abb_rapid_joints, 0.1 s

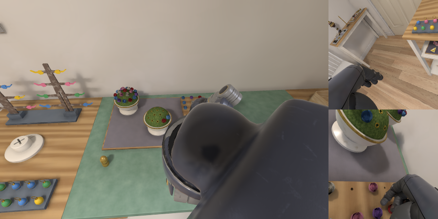R joints 69 33 28 83 22 -100 -84, 206 -649 54, -2 -17 -99, 99 -13 0, 17, tips 15 24 124, 15 70 125, 7 44 74, -10 40 66, -22 39 60. L joints 83 72 -46 100 73 -98 3, 422 442 294, 0 0 -100, -100 0 0, 96, tips 15 12 123, 21 -106 124, 4 -106 125, -13 -107 122, -28 -104 102. Torso joints 531. Base. Head -60 43. Camera 73 -72 638, 36 -63 -68, -87 -50 0
T_ROB_R: MoveAbsJ [69.0,33.3,28.0,82.6,22.1,-100.5,-83.8], vmax, fine, tool0;
T_ROB_R: g_MoveTo 17.3;
T_ROB_R: Set_thumb [14.5,24.4,123.8];
T_ROB_R: Set_index [14.9,69.7,125.1];
T_ROB_R: Set_middle [6.6,43.6,74.2];
T_ROB_R: Set_ring [-9.7,39.8,65.6];
T_ROB_R: Set_little [-21.7,38.8,59.6];
T_ROB_L: MoveAbsJ [82.9,72.1,-45.9,100.2,72.7,-98.0,2.7], vmax, fine, tool0;
T_ROB_L: g_MoveTo 96.0;
T_ROB_L: Set_thumb [15.1,12.0,123.1];
T_ROB_L: Set_index [21.1,-105.7,124.2];
T_ROB_L: Set_middle [4.0,-106.2,125.3];
T_ROB_L: Set_ring [-12.5,-106.9,121.5];
T_ROB_L: Set_little [-28.1,-104.4,102.2];
Set_torso [531.3];
Set_base [0.0,0.0,0.0];
Set_head [-60.2,43.0];

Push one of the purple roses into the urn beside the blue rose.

T_ROB_R: MoveAbsJ [68.9,32.8,28.0,82.4,22.2,-99.8,-84.1], vmax, fine, tool0;
T_ROB_R: g_MoveTo 17.1;
T_ROB_R: Set_thumb [14.7,24.3,123.8];
T_ROB_R: Set_index [14.8,69.9,125.1];
T_ROB_R: Set_middle [6.5,43.6,74.3];
T_ROB_R: Set_little [-21.5,38.7,59.6];
Set_base [-0.2,-0.1,0.0];
Set_head [-60.0,43.1];
